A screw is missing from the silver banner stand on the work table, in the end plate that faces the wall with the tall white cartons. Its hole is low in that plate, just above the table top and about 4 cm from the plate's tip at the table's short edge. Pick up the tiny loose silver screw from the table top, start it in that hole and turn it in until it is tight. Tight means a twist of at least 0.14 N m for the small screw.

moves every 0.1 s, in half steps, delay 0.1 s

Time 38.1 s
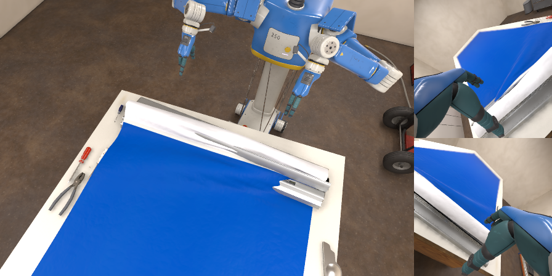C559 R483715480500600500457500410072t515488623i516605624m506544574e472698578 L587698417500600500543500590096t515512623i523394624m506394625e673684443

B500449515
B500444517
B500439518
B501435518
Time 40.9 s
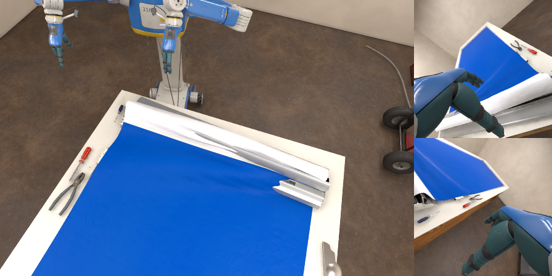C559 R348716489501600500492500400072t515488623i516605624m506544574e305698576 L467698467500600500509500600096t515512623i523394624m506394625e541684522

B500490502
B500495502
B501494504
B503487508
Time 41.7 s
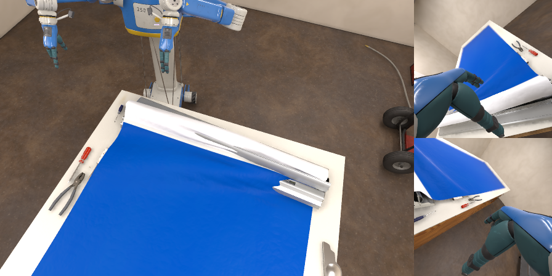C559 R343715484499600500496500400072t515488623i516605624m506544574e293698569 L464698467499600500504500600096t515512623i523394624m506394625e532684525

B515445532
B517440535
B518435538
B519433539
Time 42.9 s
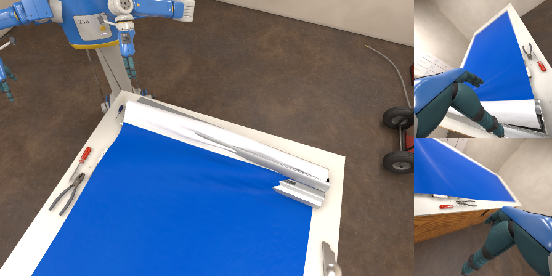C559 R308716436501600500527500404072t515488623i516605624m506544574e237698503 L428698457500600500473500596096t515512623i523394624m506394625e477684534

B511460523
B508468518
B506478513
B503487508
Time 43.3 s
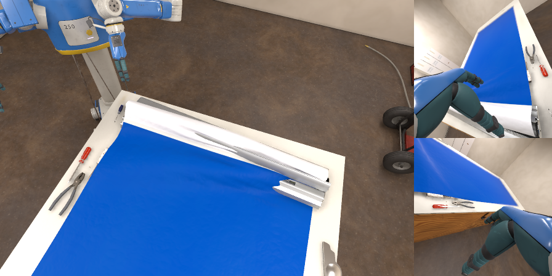C559 R303716424501600500533500406072t515488623i516605624m506544574e228698485 L421698453500600500467500594096t515512623i523394624m506394625e466684534

hold
hold
hold
hold
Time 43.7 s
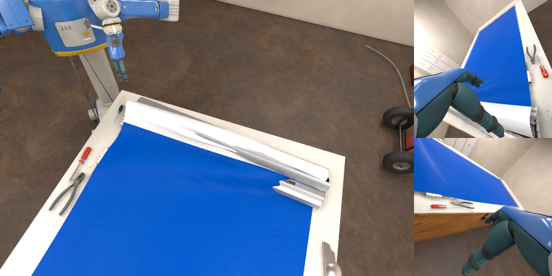C559 R303716422500600500535500406072t515488623i516605624m506544574e226698482 L420698453500600500466500594096t515512623i523394624m506394625e464684534

hold
hold
hold
hold
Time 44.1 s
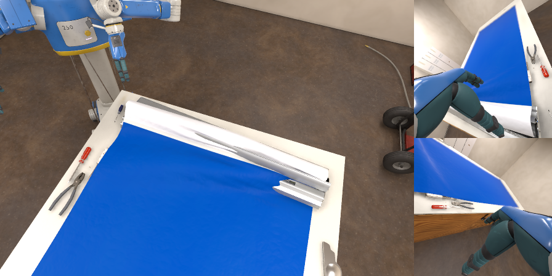C559 R303716422500600500535500406072t515488623i516605624m506544574e226698483 L421698453500600500465500594096t515512623i523394624m506394625e463684534

hold
hold
hold
R509502508502496499500t500501500i500499500 L501500502497498503500t500498500i500504501m500501500
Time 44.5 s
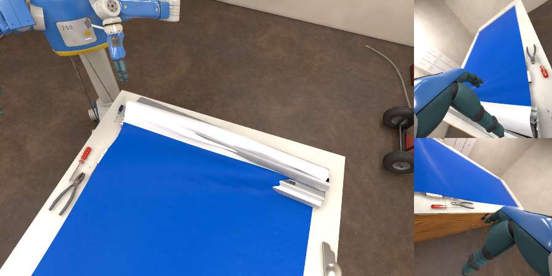C559 R303716422500600500535500406072t515488623i516605624m506544574e226698482 L421698453500600500466500594096t515512623i523394624m506394625e463684533

R519510513503492497500t500508502i500492502m500500499 L501502502495494504500t500492502i500507502m500504500
R537522521506486494500t500504501i500496501m501500500 L503508501490488508500t500495501i501505501m500505500
R552530529509482490500t500507502i500493502m501500500 L503510501487484511500t500494501i501505500m500505500
R570540537515476489500t500515502i500485502m500500498 L504516501482480515500t500496500m500505500
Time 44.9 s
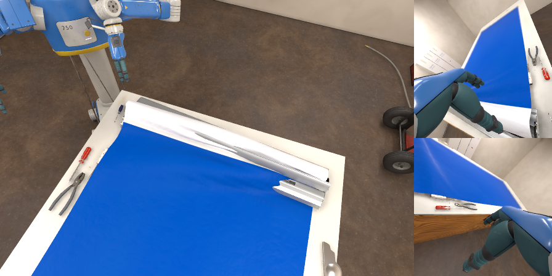C559 R306718424502600502539501408064t515493624i516600625m506544574e227700482 L421699453498600497462502593093t515507624i523400626m506397625e464685534

R580548542516470486500t500510500i499490499m499500500 L504518501479476518500t500495500i500503500m500505500
R588554546516468486500t500507497i499494496 L504520501477474519500t500496500i500504500m500505500
R588554546516468486500t500503499i500501500m500500501 L503520501475472519500t500496500i500505500m500505500
R588552546516468486500t500514500i501486500m500500498 L503520501477474519500t500496500m500505500
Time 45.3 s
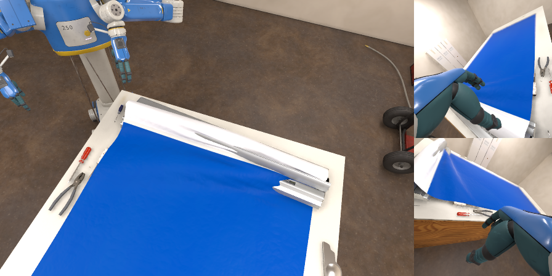C559 R321727431509599513555506417046t515504625i515588625m506544573e232709476 L421702452488598483448509585082t515501625i524405626m506403625e466689539

R588554546518466483500t500501498i500495491m500500501 L500522500477474520500t500496500i500504500m501505500
R588554546518466483500t501504490i500493483m500500501 L502522499477474520500t500496500i500504500m501505500
R588556546518468485500t500504483i500498484 L502522499475472519500t500496500i500505500m500505500
R588554546516468486500t500506485i500500493 L502522499475472519500t500496500i500504500m500505500
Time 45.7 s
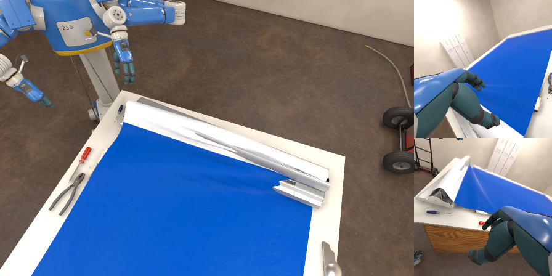C559 R338738441514595527573509432036t516511622i515579616m506544574e240720471 L421707450481592465433513573072t515497625i524410626m507409625e468694543

R588554546518468483500t501508491i501497497 L500522500477474519500t500491500i500504500m500505500
R589554546518468483500t501507497i501497499 L500522500477474519500t500496500i500505500m500505500
R589556546518468485500i501491499 L498522501477474519500t500492500i500505500m500505500
R589556546516468486500t500508499i500495499 L497522499477472520500t500497500i500505500m500505500e499528496
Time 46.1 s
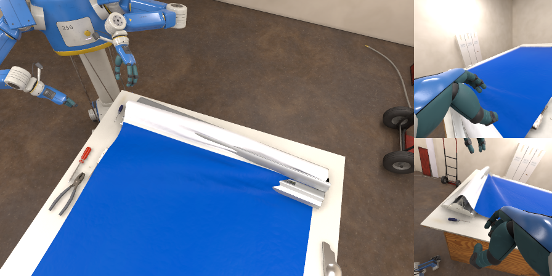C559 R355748449515590541586508450025t517520607i516576608m506544574e252732467 L421711449478582448419515557059t516489625i524416626m507415625e469700544

R587554544516468484500i500495500 L499522498477474520500t500491500i500505500m500506500e496534493
R584554541514470485500i501495500 L499522498477474519500t500497500i500505500m500505500e492536488
R580554536514472487500t500497500 L497524499477472519500t500492500i500505500m500505500e490544484
R572554524511480490500t500499500 L496522499477472519500t500497500i500505500m500505500
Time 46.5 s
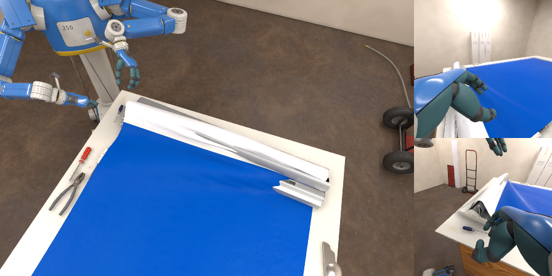C559 R372759458513583554596504471014t517527606i517569608m506544574e268742466 L421715448479570432409511540046t516483625i524422626m506422625e469706544

R563554512508486493500t501501500 L497522499477474519500t500496500i500506500m500505500
R552554499t500501499i500498499 L497520499480476515500t500496500i500505500m500505500
R545552491501496497500t500503498i500494498m500500498 L496516499482480515500t500493498i500504499m500503499
R536548488t500501500i500499500m500499500 L496512499487486511500t500498500i500501500m500502500
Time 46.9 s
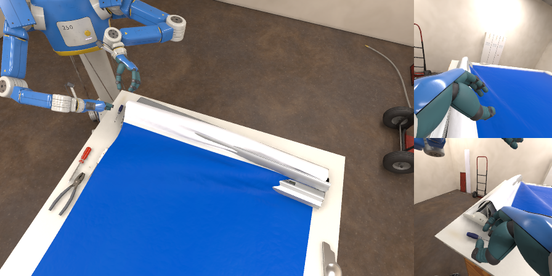C559 R385770461511579561598501482012t517527606i518566607m506544574e281748467 L421719447484556419402504522035t516478625i524429626m506428625e467714541

R530540488t500502500i500499500m500500499 L496506499492490507500t500493498i499505499m500504499
R522528490t500500501i499503501m500500501 L498502501t499503500i500499500m500499500
R515518495 L498498501498498501500t499502500i500499500m500499500
Lm500499501
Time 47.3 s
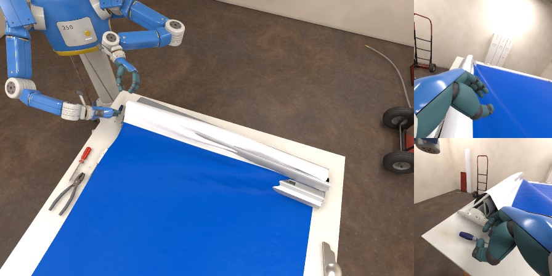C559 R391779459511578561598500483010t517529606i518564607m506543573e288750468 L421721446488550415401500514026t516473623i523432625m506431625e465719539

Lt500501501
hold
hold
R498498501
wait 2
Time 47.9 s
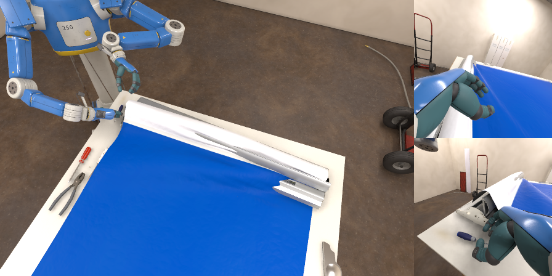C559 R392780458511579561598500482011t517529606i517566608m506543574e289750468 L421721446488550414401500514031t515476625i524430625m506430625e465719539

L495494504
hold
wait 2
R499500504
R501504510
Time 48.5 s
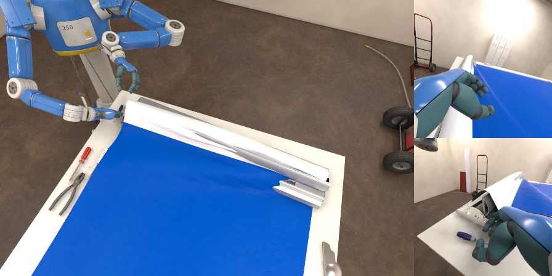C559 R392780458511579561598500482011t517529606i517566608m506543574e289750468 L421721446488550414401500514031t515476625i524430625m506430625e465719539

R504512518
R506518523
R507524527
R508528529
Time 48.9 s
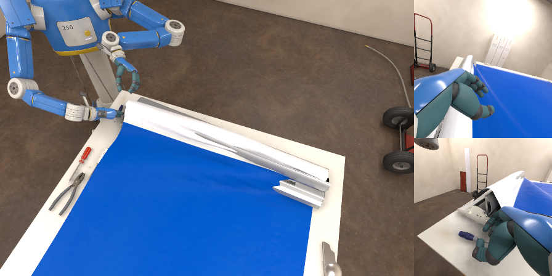C559 R393782461511579561598500482011t517529606i517566608m506543574e290751470 L421721446488550414401500514031t515476625i524430625m506430625e465719539

R506528523
R504528518
R505520509
R502516506
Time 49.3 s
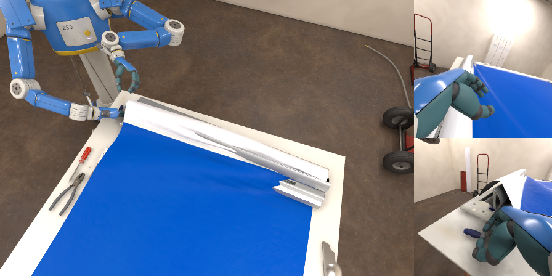C559 R395788465511579561598500482011t517529606i517566608m506543574e290754472 L420721446488550414401500514031t515476625i524430625m506430625e465719539

R501510502
R500506500
hold
hold
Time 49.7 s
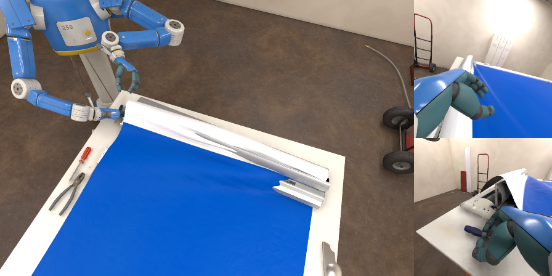C559 R395790466511579561598499482010t517529606i518565607m506543573e290755473 L420720446488550414401500514031t515476625i524430625m506430625e465719539

Rm500500501
hold
Rt500499501i500501501m500501502
Rt500505501i500496501m500500501
hold
Ri501495500
Ri501495500
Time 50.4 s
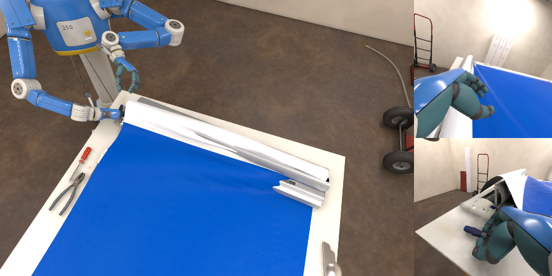C559 R395790466512579560598499482006t518531607i518562608m506543574e291755473 L420721446488550414401500514031t515476625i524430625m506430625e465719539

Ri500495500
Rt499498500i500495500
Rt499499499i500499499
Rt500501498i501498498m500500498
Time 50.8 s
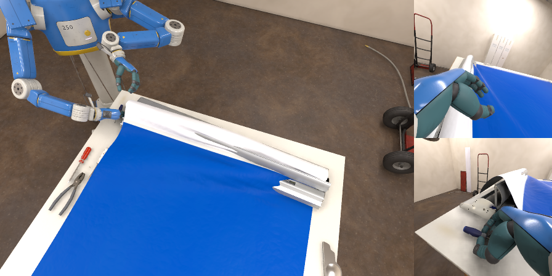C559 R396790466511579561598500482002t518533607i518558608m506543574e291755473 L421721446488550414401500514031t515476625i524430625m506430625e465719539

R494504502t500504498i501497498m500500497
Rm500500497
Rt499504499i500496499m500500497
Rm500500497
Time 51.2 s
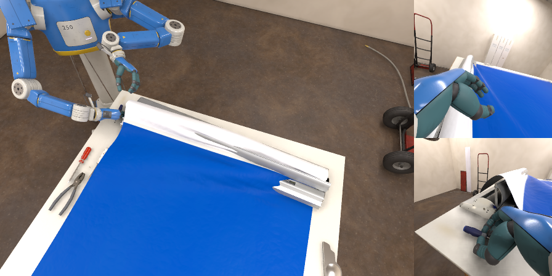C559 R395790466511579561598500482001t519534605i519557607m506543572e291755473 L421721446488550414401500514031t515476625i524430625m506430625e465719539

Rt500504499m500500497
Ri501495499m500500497
hold
Rm500500497
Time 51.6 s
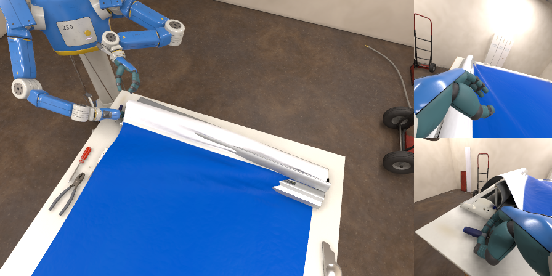C559 R395790466511579561598500482001t518534606i519557607m506543568e291755473 L421721446488550414401500514031t515476625i524430625m506430625e465719539

hold
Rm500500497
R494498502
R494494502
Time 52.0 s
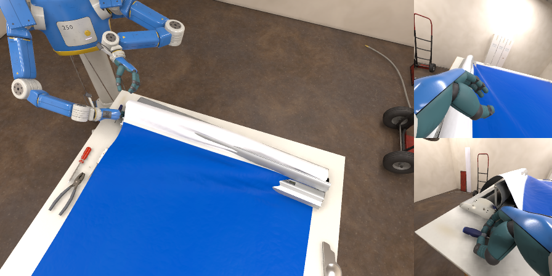C559 R395790466511579561598500482001t518534606i519557608m506543564e291755473 L421721446488550414401500514031t515476625i524430625m506430625e465719539

R495484498m500501499
R492472490t500502499i500497498
R487462475500504500500t500501499i500498498m500501501
R479460458500506500500m500500503
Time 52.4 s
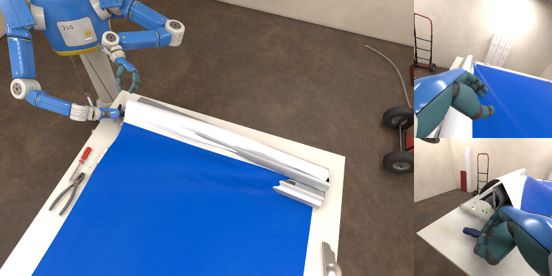C559 R394787464511579561598500482001t518534606i519557608m506544563e290754472 L421721446488550414401500514031t515476625i524430625m506430625e465719539

R472458436500508500500
R464460419500510500500m500500503 L496498501
R458462407500512500500 L488504502498502501500
R457462405500512500500 L474514505494504500500
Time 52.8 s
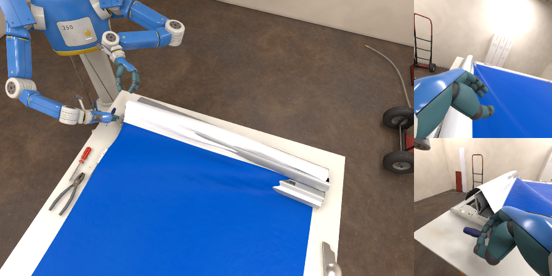C559 R390780452514579560597500476002t518534606i518557608m506544567e288750468 L421721446488550414401500514031t515476625i524430625m506430625e465719539

R460456406500510500500 L455528509488506502500e489528493
R464448413498508501500 L438542511482508504500e478558493
R469446428498506501500 L422556514479512505500e460602499
R477448445 L408566515475514506500e441640512
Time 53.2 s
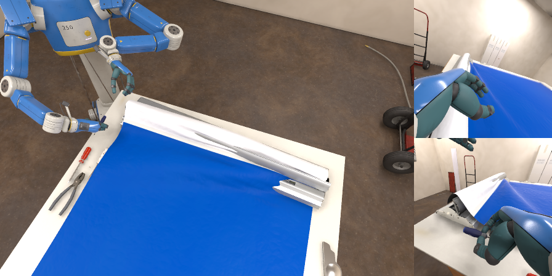C559 R383772434518579559595500470002t518534606i518557608m506544567e287743464 L412727447483542411402499519031t515476625i524430625m506430625e463724538

R483456462 L404568516473514507500e425652528
R490466478 L410568514473514507500e417642543
R493482492 L424570511477512506500e424618551
R497490499 L439570506482508504500e435590552
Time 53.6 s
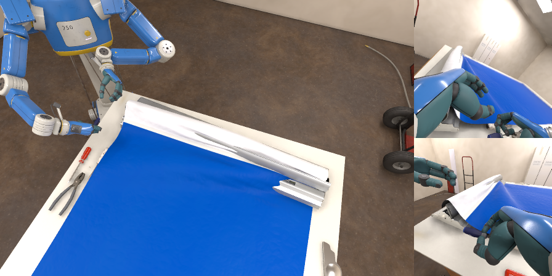C559 R380764426518579558595500469002t518534606i518557608m506544567e288737460 L394740449473526407404499528031t515476625i524430625m506430625e450751542

L461568498488504502500e448564547
L477570493e462544538
L488564489497502499500e471534533
L495554491e472530529
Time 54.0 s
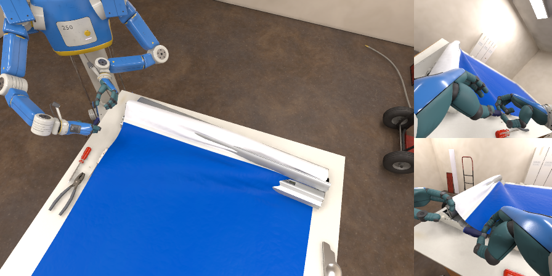C559 R380764426518579558595500469002t518534606i518557608m506544567e288737460 L387753449470519407405500530031t515476625i524430625m506430625e439765551

L498540494e476524523
L499524496e487512513
L499510498e496502501
hold
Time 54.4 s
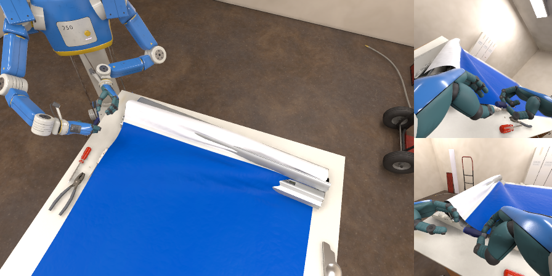C559 R380764426518579558595500469002t518534606i518557608m506544567e288737460 L386761447470519407405500531031t515476625i524430625m506430625e434770555

hold
hold
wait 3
R499494503
hold
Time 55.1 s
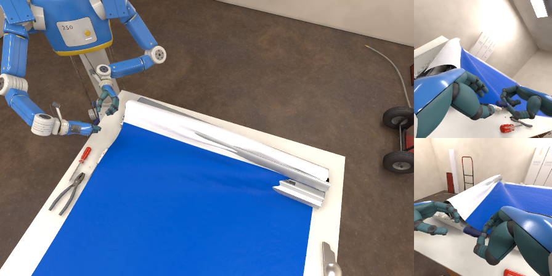C559 R380764426518579558595500469002t518534606i518557608m506544567e288737460 L386761447470519407405500531031t515476625i524430625m506430625e435769555

hold
R499496504
hold
hold
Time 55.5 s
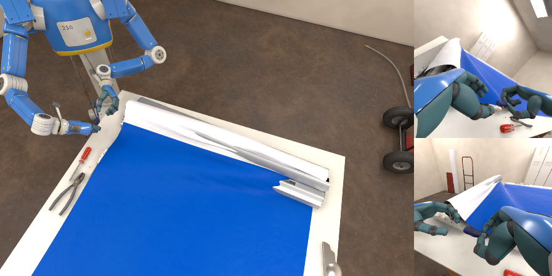C559 R380764426518579558595500469002t518534606i518557608m506544567e288737460 L386761447470519407405500531031t515476625i524430625m506430625e435769555

L497496499
L494496494500498500500
L490496484500496500500
L486498477500494500500
L484498472498492501500
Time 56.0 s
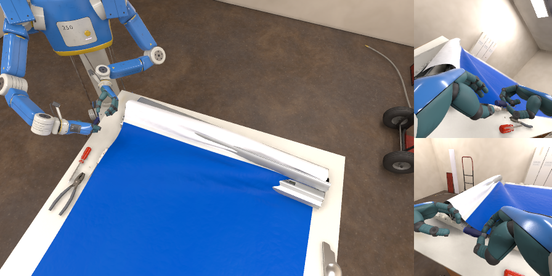C559 R380764427518579558595501469002t518534606i518557608m506544567e288737460 L385761445471519406405500530031t515476625i524430625m506430625e433770553

L483496468498492501500
L485496469500494500500
L488496470500496500500e480496465
L492496475
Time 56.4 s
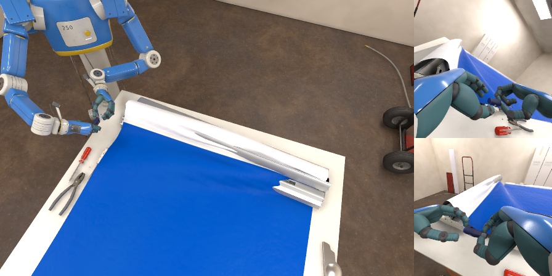C559 R380764426518579558595500469002t518534606i518557608m506544567e288737460 L383761439475519405403500525031t515476625i524430625m506430625e427771547

L494498481500498500500
L496498489
L498498494
L499496498
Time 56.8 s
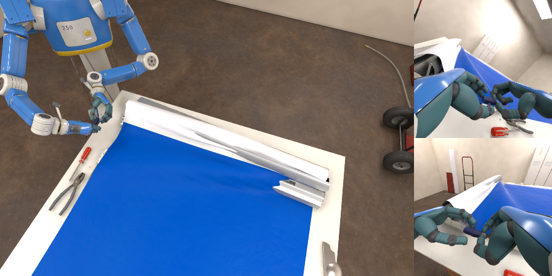C559 R380764426518579558595500469002t518534606i518557608m506544567e288737460 L381761435476519405403500524031t515476625i524430625m506430625e424771543

hold
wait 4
L501498504
hold
hold
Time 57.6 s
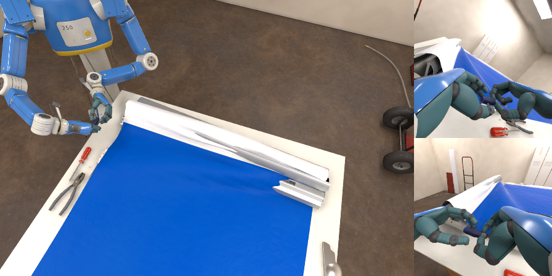C559 R380764426518579558595500469002t518534606i518557608m506544567e288737460 L381761434476519405403500524031t515476625i524430625m506430625e424771543

hold
Lt500488500i500511500m500512500
hold
Lt500489500i500511500m500508500
Lt501494498i500502499m500503498
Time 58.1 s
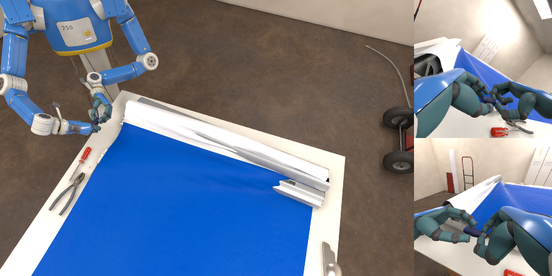C559 R380764426518579558595500469002t518534606i518557608m506544567e288737460 L381761434476519405403500524015t515468625i524438625m506439626e424771543

Lt501488495i499503498m500505497
Lt502483493i498506497m499508496
Li498507497
Lt501484494i499508497m499508496
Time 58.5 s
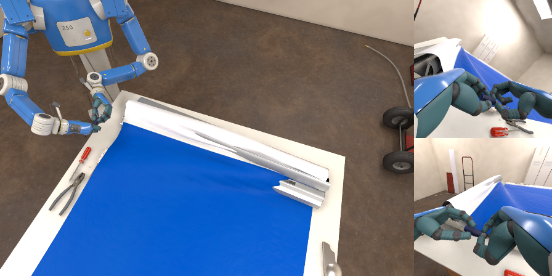C559 R380764427518579558595500469002t519534606i518558608m506544567e288737460 L381761434476519405403500524008t516464623i523440625m507441625e424771543

Lt501483494i499509497m500509496
Lt502482493i499509497
hold
Lt502481493i498509497m499509496
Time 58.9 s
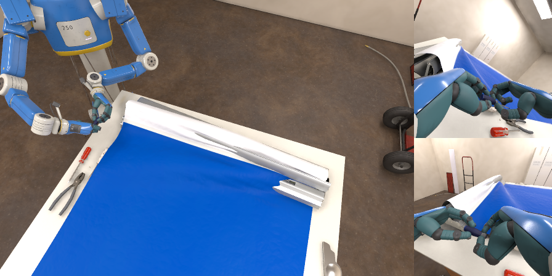C559 R380764427518579558595501469002t519534606i518558608m506544567e288737460 L381761434476519405403500524007t515464623i524441624m506442624e424771543

hold
Rt499500500
Rt499500500i500499500
Rt500499500i500501500
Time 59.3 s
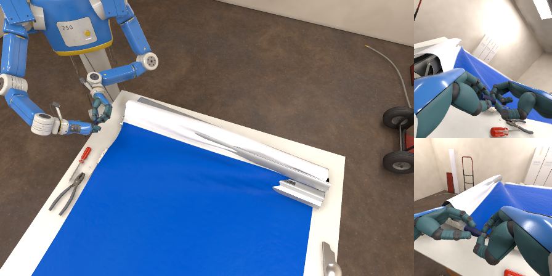C559 R380764427518579558595501469002t519534606i518558608m506544567e288737460 L381761434476519405403500524007t515463623i523440625m506442625e424771543

Rt500497500i499503500
Rt500495500i499505499
Ri499507499m500500502
Rt499498500i499505500
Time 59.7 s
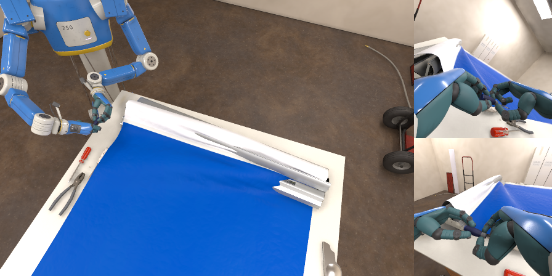C559 R380764426518579558595501469007t519531606i518561608m506544567e288737460 L381761434476519405403500524007t515463623i523440625m506442624e424771543

Ri500502500m500499505
Rm500499505
hold
Rm500500502 Lt501482493i499511496
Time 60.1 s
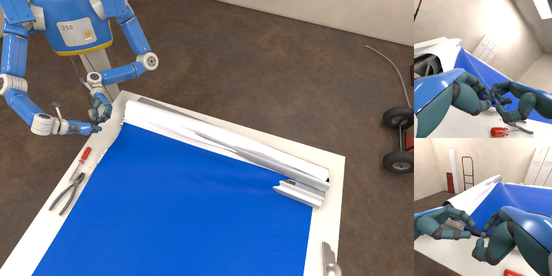C559 R380764426518579558595500469010t518529606i518565608m506543572e288737460 L381761434476519405403500524007t515463623i523440625m506442624e424771543

hold
hold
R498486494
R495476487499502498500
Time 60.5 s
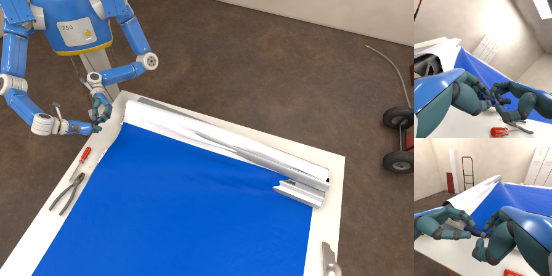C559 R380764426518579558595500469010t518529606i518565608m506543574e288737460 L381761434476519405403500524007t515463623i524441625m506442624e424771543

R492462475499504498500
R490458470500510500500 L501496504
R489458468501518502500i500499500 L501486508
R490470470501526502500 L505472515
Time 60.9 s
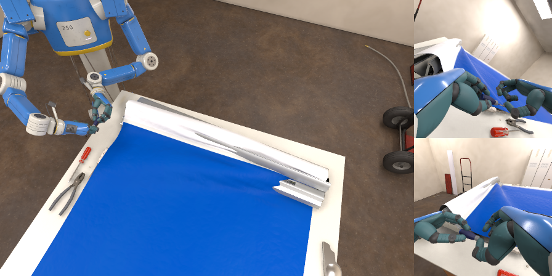C559 R378758422521579558594500467010t518529606i518565608m506543574e288733459 L381761434476519405403500524007t515463623i524441625m506442624e424771543

R490482478500532500500e464496500 L513452525500498500500e515494501
R490494484498538501500e454506507 L524438532502496499500e522490501
R490502489498542501500t500501500 L543430534502490499500e523488500
R492502490500542500500 L563430531504484501500e524488502
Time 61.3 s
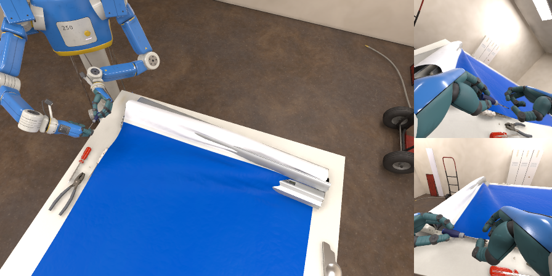C559 R377755417531579553586501448010t518529606i518565608m506543574e282732459 L384754438477520405403500523007t515463623i524441625m506442624e427770544

R492502490500542500500 L588442523504478501500e526486502
R494504489501542502500 L605452517506474500500e528484501
R494504489499542503500t500502499i500497499m500500499 L616460511506470500500e529484499
R494504489499542503500t499500500i500499500m500500501 L618462511509468501500e528480495
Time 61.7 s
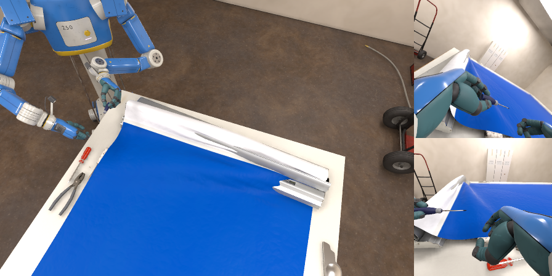C559 R376756414544579542568501427009t518530606i518565608m506543574e273735461 L399743443490523403401499510007t515463623i524441625m506442624e432767544

R494502489498542501500t500502499i500498499m500500499 L617462509509468501500e527478493
R494502489500542500500t500500501i500500501m500500501 L617460509508468499500e527476491
R495504491500542500500 L617462509508468499500e527476491
R495502491501542502500 L615462509506468500500e525474487
